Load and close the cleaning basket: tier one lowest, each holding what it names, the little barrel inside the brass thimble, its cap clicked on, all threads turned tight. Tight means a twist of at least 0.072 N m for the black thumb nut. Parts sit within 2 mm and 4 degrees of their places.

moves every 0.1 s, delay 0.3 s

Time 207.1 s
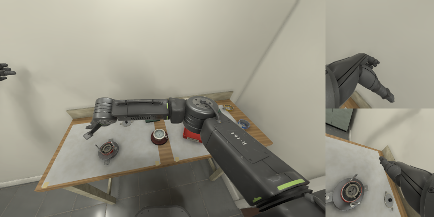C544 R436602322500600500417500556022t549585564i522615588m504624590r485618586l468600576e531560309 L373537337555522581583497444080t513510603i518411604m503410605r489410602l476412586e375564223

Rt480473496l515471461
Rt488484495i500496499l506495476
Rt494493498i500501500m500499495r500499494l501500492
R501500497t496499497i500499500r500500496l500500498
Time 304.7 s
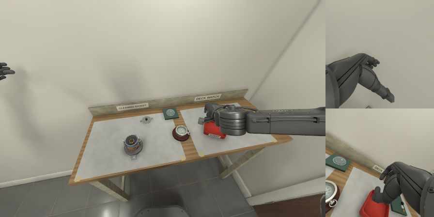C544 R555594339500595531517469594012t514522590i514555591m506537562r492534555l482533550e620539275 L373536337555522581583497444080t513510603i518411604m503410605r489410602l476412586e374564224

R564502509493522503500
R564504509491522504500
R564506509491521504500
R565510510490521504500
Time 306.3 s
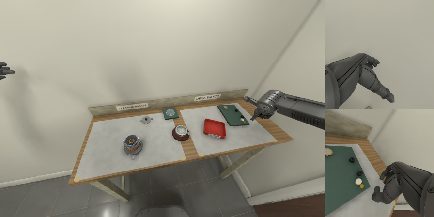C544 R628611350499600500585501553012t515522590i514556591m506537562r492534555l482533550e625546265 L373536337555522581583497444080t513510603i518411604m503410605r489410602l476412586e374564224

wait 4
R499499500
hold
hold
R500500499
hold
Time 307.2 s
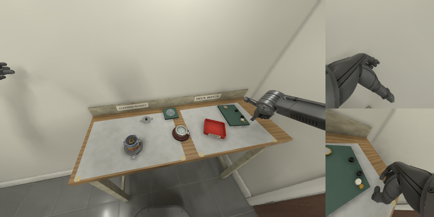C544 R628612350500600500585500553012t515522590i514556591m506537562r492534555l482533550e625546266 L373536337555522581583497444080t513510603i518411604m503410605r489410602l476412586e374564224

hold
R500500499
R498502500
R497504502
R496505502
R496505502
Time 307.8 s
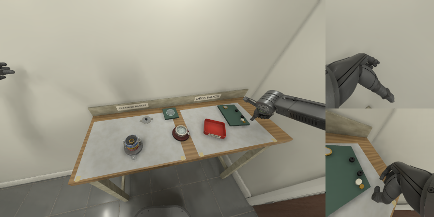C544 R628612350500600500585500553012t515522590i514556591m506537562r492534555l482533550e625546266 L373536337555522581583497444080t513510603i518411604m503410605r489410602l476412586e374564224

R496504502
R496505502
R496505502
R496505502
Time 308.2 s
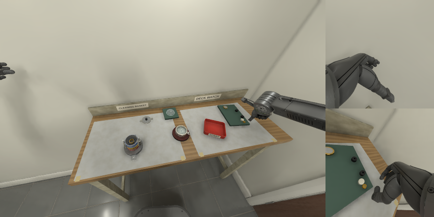C544 R627614351500600500585500553012t515522590i514556591m506537562r492534555l482533550e624546267 L373536337555522581583497444080t513510603i518411604m503410605r489410602l476412586e374564224

R497505502
R497505502
R497505502e498504505
R497505502e498505505
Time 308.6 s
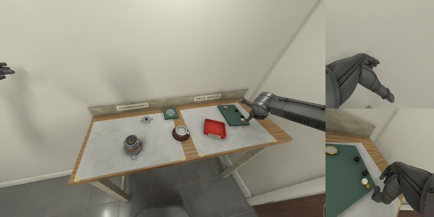C544 R626615352500600500585500553012t515522590i514556591m506537562r492534555l482533550e624546269 L373536337555522581583497444080t513510603i518411604m503410605r489410602l476412586e374564224

R497506502e498506505
R497506501
R497506501
R498506501
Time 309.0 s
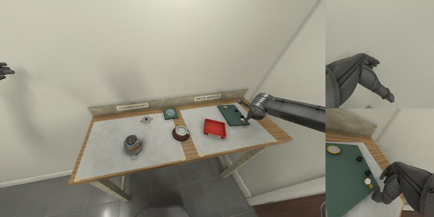C544 R625618353500600500585500553012t515522590i514556591m506537562r492534555l482533550e623547270 L373536337555522581583497444080t513510603i518411604m503410605r489410602l476412586e374564224

R498506501
R499506500
R499507500
R500507500
